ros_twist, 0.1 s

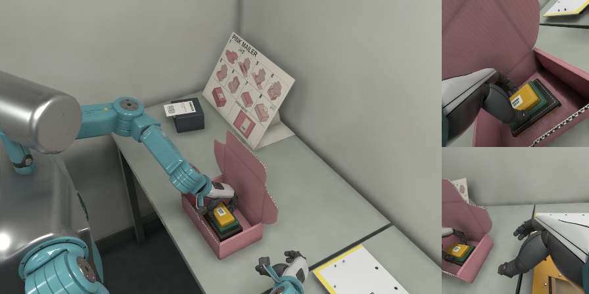R 531 -263 132, -7 76 -64, 99 -1 -11, 74, tips 15 2 124, 21 91 125, 4 91 125. L 526 -1 50, 0 0 -100, -100 -4 0, 44, tips 15 -16 125, 21 -75 126, 4 -75 125. Base. Camera 124 -707 1037, 37 65 -66, 87 -49 0

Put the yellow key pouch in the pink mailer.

right_twist: {linear: {x: 0.000, y: 0.000, z: 0.000}, angular: {x: 0.00, y: 0.00, z: 0.00}}
right_gripper: {position: 0.074}
right_thumb: {thumb_x: 0.000, thumb_y: 0.000, thumb_z: 0.000}
right_index: {index_x: 0.000, index_y: 0.000, index_z: 0.000}
right_middle: {middle_x: 0.000, middle_y: 0.000, middle_z: 0.000}
left_twist: {linear: {x: 0.000, y: 0.000, z: 0.000}, angular: {x: 0.00, y: 0.00, z: 0.00}}
left_gripper: {position: 0.047}
left_thumb: {thumb_x: -0.001, thumb_y: 0.011, thumb_z: -0.001}
left_index: {index_x: 0.000, index_y: -0.017, index_z: -0.001}
left_middle: {middle_x: 0.000, middle_y: -0.018, middle_z: 0.000}
cmd_vel: {linear: {x: 0.000, y: 0.000}, angular: {z: 0.00}}
